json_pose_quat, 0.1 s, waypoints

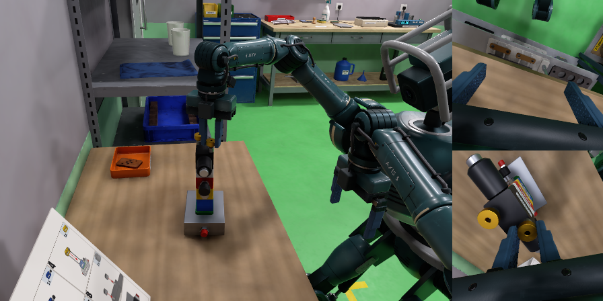R 531 -170 263, 0 0 -100, -82 58 0, 25. L 289 95 188, 0 0 -100, 0 100 0, 110. Base. Camera 734 556 646, -28 -83 -48, -95 30 3
{"right": {"position": [0.531, -0.170, 0.263], "rotation": [0.001, -0.460, 0.888, 0.001], "gripper": 0.025}, "left": {"position": [0.289, 0.095, 0.188], "rotation": [0.000, 0.000, -1.000, 0.000], "gripper": 0.110}, "base": [0.000, 0.000, 0.000]}

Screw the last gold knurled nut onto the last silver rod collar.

{"right": {"position": [0.531, -0.172, 0.263], "rotation": [0.000, -0.462, 0.887, 0.001], "gripper": 0.040}, "left": {"position": [0.290, 0.094, 0.188]}, "base": [-0.001, 0.000, 0.000]}
